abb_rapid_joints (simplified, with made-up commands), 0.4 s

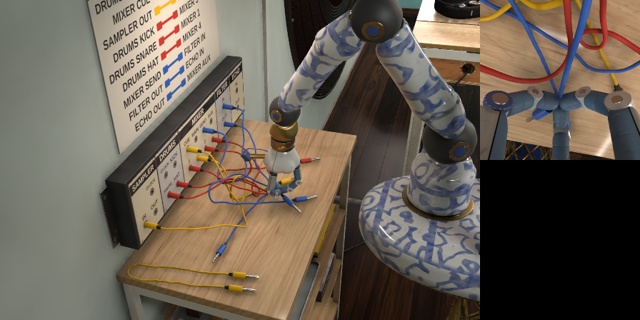R joints -29 28 -28 125 24 28 84, 446 22 39, 7 -2 -100, -19 -98 1, 0, tips 0 -10 134, 7 4 134, -4 4 134. Torso joints 582. Base. Camera 90 1079 896, 33 -76 -56, -93 -37 -5
MoveAbsJ [-28.5,27.8,-28.0,124.8,23.8,28.4,84.0], v10, fine, tool0;
g_MoveTo 0.0;
Set_thumb [0.0,-10.0,134.0];
Set_index [7.3,3.8,133.6];
Set_middle [-4.3,3.7,134.3];
Set_torso [582.1];
Set_base [0.0,0.0,0.0];

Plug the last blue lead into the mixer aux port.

MoveAbsJ [-28.8,27.9,-28.2,124.7,23.7,28.6,84.3], v10, fine, tool0;
Set_thumb [0.0,-0.9,127.3];
Set_index [-4.3,-2.7,124.8];
Set_middle [5.7,-3.3,124.9];
